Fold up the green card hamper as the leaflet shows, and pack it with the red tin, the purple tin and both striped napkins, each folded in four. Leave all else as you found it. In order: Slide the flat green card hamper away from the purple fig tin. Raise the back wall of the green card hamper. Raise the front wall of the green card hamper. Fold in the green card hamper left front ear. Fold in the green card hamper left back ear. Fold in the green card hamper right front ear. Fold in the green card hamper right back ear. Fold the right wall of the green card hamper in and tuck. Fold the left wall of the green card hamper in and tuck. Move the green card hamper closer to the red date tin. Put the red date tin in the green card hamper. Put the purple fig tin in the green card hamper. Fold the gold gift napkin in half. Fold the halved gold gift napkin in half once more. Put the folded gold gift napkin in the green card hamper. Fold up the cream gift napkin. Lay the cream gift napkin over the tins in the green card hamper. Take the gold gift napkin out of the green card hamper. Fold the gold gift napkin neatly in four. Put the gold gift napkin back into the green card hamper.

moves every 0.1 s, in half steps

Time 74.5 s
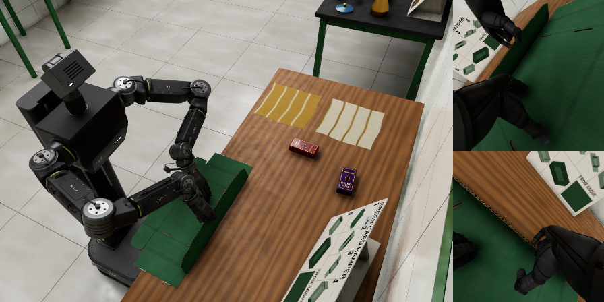C549 R457799436476596513584527454035t513507593i513573593m506536562r492534556l482533551e391730393 L449812469497600504438495578080t513511603i518411604m503410605r489410602l476412586e452754559

R488508507i500496501
R496500501
R505494496
R515488490
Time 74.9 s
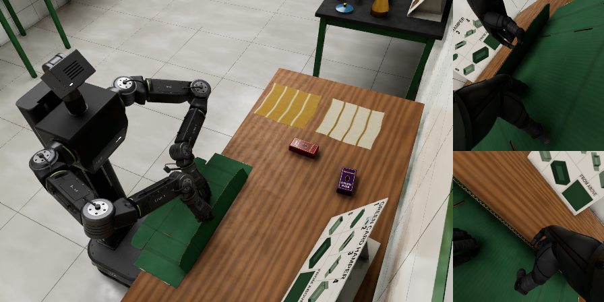C549 R456799436476596513584527454034t513507593i512572594m506536562r492534556l482533551e391730393 L449812469497600504438495578080t513511603i518411604m503410605r489410602l476412586e452754559

R523486487
R528486483i501497499
R530490484e511494513
R530492484
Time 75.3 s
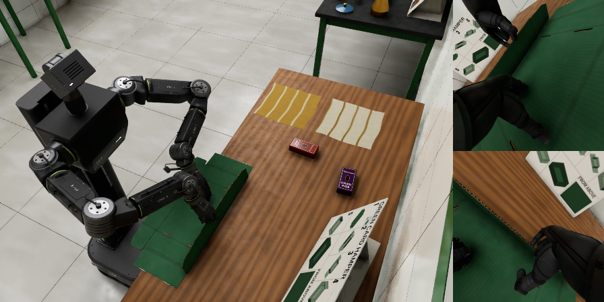C549 R460797434476596514584528454034t513507593i513570594m506536562r492534556l482533551e392730394 L449812469497600504438495578080t513511603i518411604m503410605r489410602l476412586e452754559

R531496481
R530498482i500499500
R526500484
R523502487i499500500
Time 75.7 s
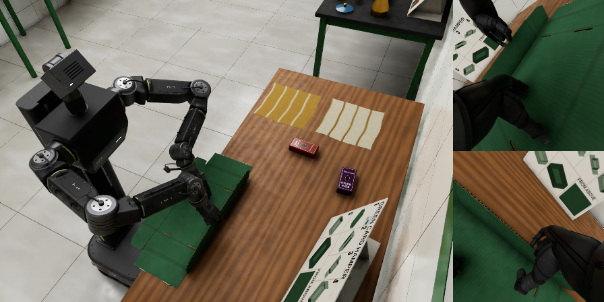C549 R465797431476596514584528454033t513507593i513570594m506536562r492534556l482533551e393730396 L449812469497600504438495578080t513511603i518411604m503410605r489410602l476412586e452754559

R517502489
R512502493i500501500
hold
Ri500501500
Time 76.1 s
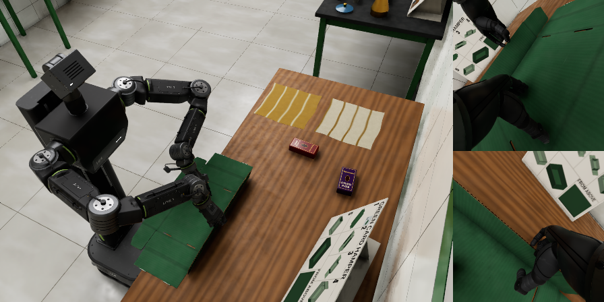C549 R467797430476596514584528454034t513507593i513571594m506536562r492534556l482533551e394731397 L449812469497600504438495579080t513511603i518411604m503410605r489410602l476412586e452754559

Ri500501500
hold
hold
L498508501m500498501
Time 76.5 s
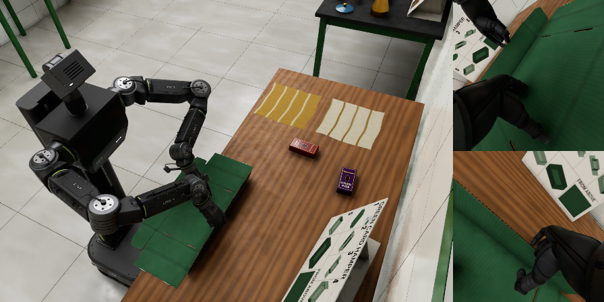C549 R467797430476596514584528454034t513507593i513572594m506536562r492534556l482533551e394731397 L449812469497600504438495578080t513511603i518411604m503410605r489410602l476412586e452754559

R497490499e501488502 L498500501e502486493
R497476499e501474502 L498486501e502472493
R499456498e501456502 L498466501e502454495
R498438501e501444502 L497442499e503442497
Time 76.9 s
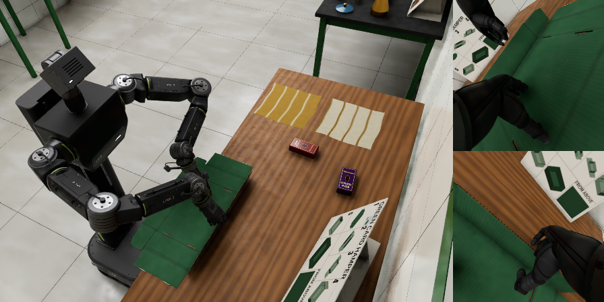C549 R468793430476596514584528454034t513507593i513572594m506536562r492534556l482533551e394727397 L449809469496600505438494578080t513511603i518411604m503408606r489410602l476412586e452751558

R496426501e500438500 L496428501m500502499e504434499
R496430501e501440502 L496430501e502438499
R497440499e501444502 L498438501e501442497
R497444499e503448501 L497444499e501446497
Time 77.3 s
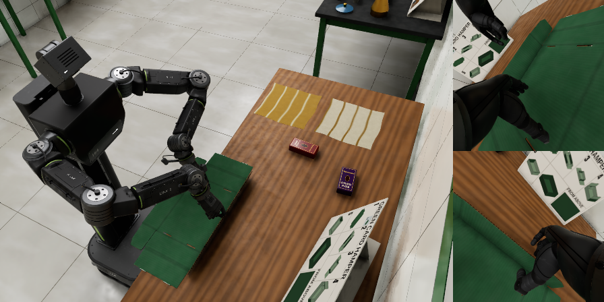C549 R467783430476596514584528454034t513507593i513572594m506536562r492534556l482533551e394717397 L449798469496600505438493578080t513511603i518411604m503410605r489410602l476412586e452741558

R498450501e503450503 L497450499e499448498
R498446501e503448503 L497446499e499446498
R498450501e503448503 L498450501e499446498
R497458499e503456503 L498458501e499454498
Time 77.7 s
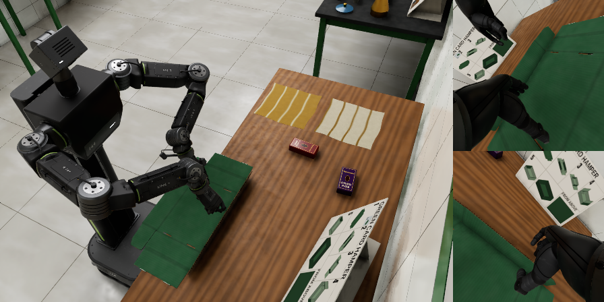C549 R468774430476596514584528454034t513507593i513572594m506536562r492534556l482533551e394709397 L449790469496600505438493578080t513511603i518411604m503410605r489410602l476412586e452732558

Le499472498
hold
hold
R498498501
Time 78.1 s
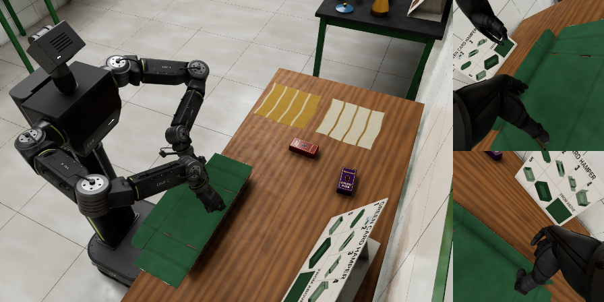C549 R468773430476596514584528454034t513507593i513572594m506536562r492534556l482533551e394705397 L449788469496600505438493578080t513511603i518411604m503410605r489410602l476412586e452728558

hold
R496498501
hold
R494500500499498498500 L500500500500502500500
R484504502499494496500 L504506499500506500500
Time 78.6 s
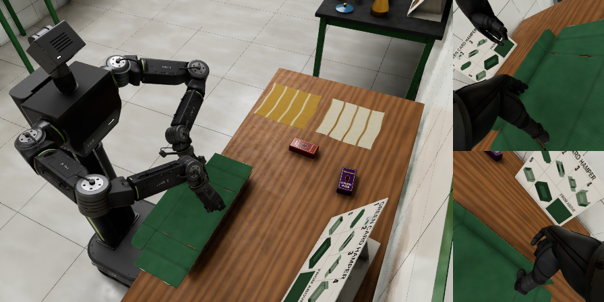C549 R467773430476596513585527454034t513507593i513572594m506536562r492534556l482533551e394705397 L449788469496600505439493579080t513511603i518411604m503410605r489410602l476412586e452728558

R469510503497490493500 L512512498499514498500
R450516504497484486500 L518520495497522499500
R434522506495478481500 L523526493497530499500
R418526510493472477500 L529532493497536499500
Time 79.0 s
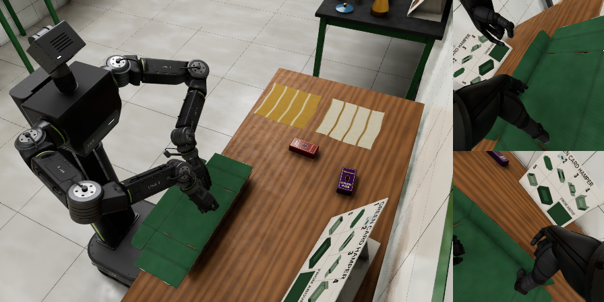C549 R460775430483598509590519462034t513507593i513572594m506536562r492534556l482533551e389705392 L452792468496600505449494586080t513511603i518411604m503410605r489410602l476412586e452728559

R408530512493468475500 L531536492497540499500
R402534514493466475500e434518446 L536538493497542499500
R400534513494464472500e431522449 L538538492495542498500
R401536515494464472500 L538538492495542498500
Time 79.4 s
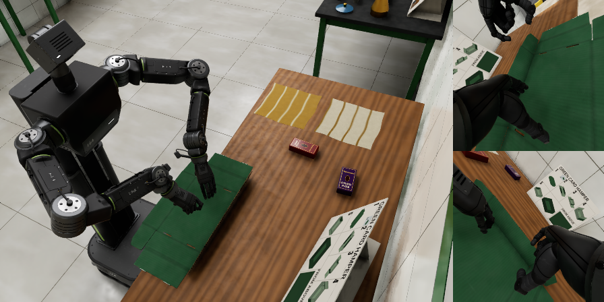C549 R446781432497600502598504479034t513507593i513572594m506536562r492534556l482533551e379708383 L458798467498600505470495595080t513511603i518411604m503410605r489410602l476412586e453727558

R400538519494466472500 L536538493495540498500
R403544531496466474500 L535536491497540497500
R406550545498468473500 L533536492497536497500e511488462
R412558560501470474500 L526540494497528497500e507498463
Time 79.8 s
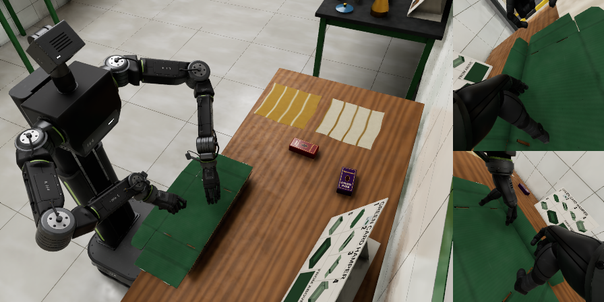C549 R431788437512599500599488497034t513507593i513572594m506536562r492534556l482533551e368716377 L463804465499600503491497600080t513511603i518411604m503410605r489410602l476412586e454725553

R417560568501474476500 L518544497497518499500
R421562573501474476500e474582510 L508542499
R424562574504474477500e476582516 L503538501
R425562574504476477500e476582520 L498530501
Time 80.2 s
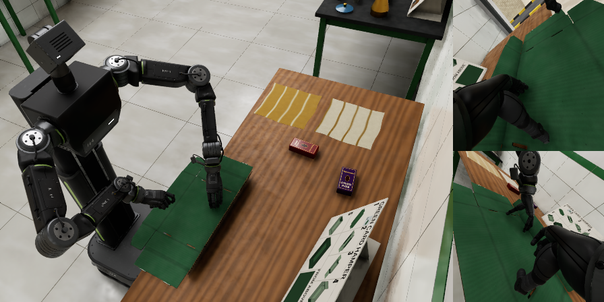C549 R420798448524597503596476511034t513507593i513572594m506536562r492534556l482533551e364729378 L465811465500600502497498600080t513511603i518411604m503410605r489410602l476412586e454727549

R428562568504476477500e474578523 L498522501
R438564560503480480500e478572526 L498512501
R451566547502484484500e482562526
R469564531e485552523
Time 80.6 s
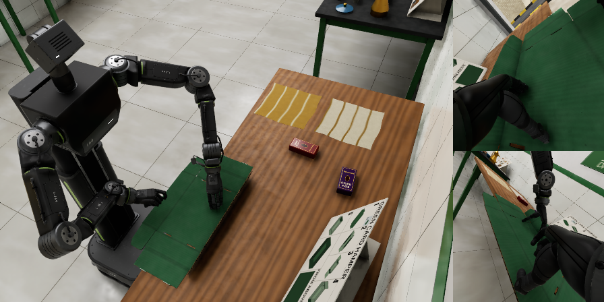C549 R410808458534594508592465521034t513507593i513572594m506536562r492534556l482533551e360741382 L465812465500600501497499600080t513511603i518411604m503411604r489410602l476412586e454729549

R484560515500494496500e481544518
R493550505e477536513
R496536501e480528510 Lm499499501
R498522501 Lm499499502
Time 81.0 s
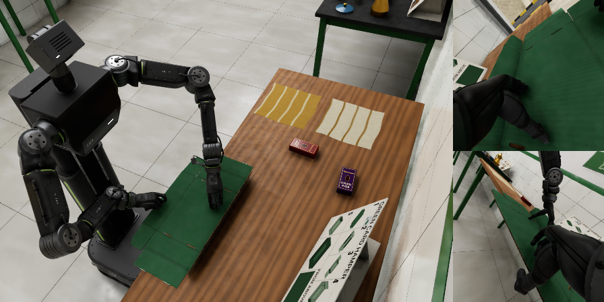C549 R409816459535593508591464522034t513507593i513572594m506536562r492534556l482533551e357747385 L465812465500600500497500600080t513511603i518411604m504411604r489410602l476412586e454729549

hold
hold
hold
hold
R509498495
